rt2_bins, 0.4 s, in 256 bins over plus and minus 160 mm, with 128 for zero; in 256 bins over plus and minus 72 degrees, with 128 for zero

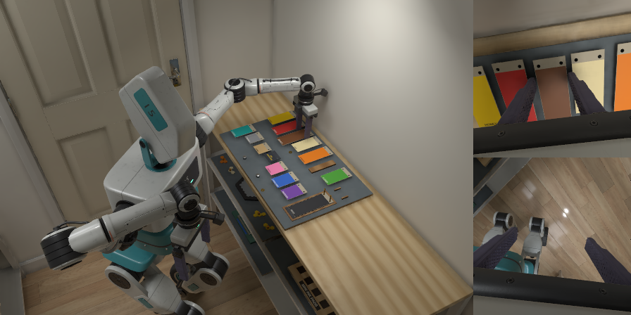R 297 -224 249, 0 0 -100, 0 -100 0, 128. L 360 684 36, 0 0 -100, 74 -67 -1, 61. Base. Camera 726 -838 1308, -31 67 -68, 92 39 -3

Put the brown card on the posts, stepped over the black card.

0 128 128 128 128 128 128 0 128 128 125 128 128 128 133 128 128 128
